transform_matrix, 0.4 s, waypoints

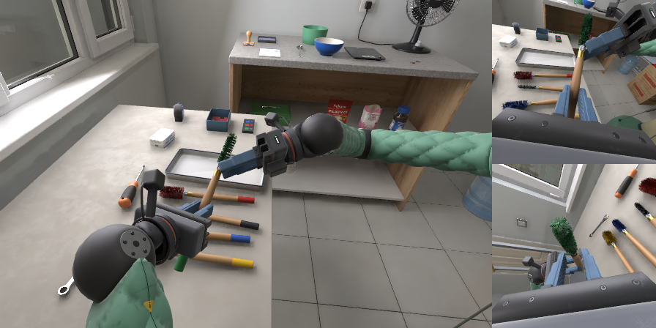R 792 -113 243, 85 44 -28, 2 -56 -83, 30. L 820 -36 199, -17 -89 -42, -98 19 0, 17. Camera 680 308 577, 14 -79 -59, -98 -20 4
right matrix: 0.519 0.019 0.855 0.792 -0.702 -0.561 0.439 -0.113 0.488 -0.828 -0.277 0.243; gripper: 0.030
left matrix: -0.075 -0.982 -0.172 0.820 -0.412 0.187 -0.892 -0.036 0.908 0.004 -0.418 0.199; gripper: 0.017

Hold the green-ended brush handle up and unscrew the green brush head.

right matrix: 0.506 -0.198 0.839 0.792 -0.776 -0.528 0.343 -0.111 0.375 -0.826 -0.421 0.246
left matrix: -0.072 -0.985 -0.160 0.820 -0.408 0.175 -0.896 -0.036 0.910 0.001 -0.415 0.200; gripper: 0.000
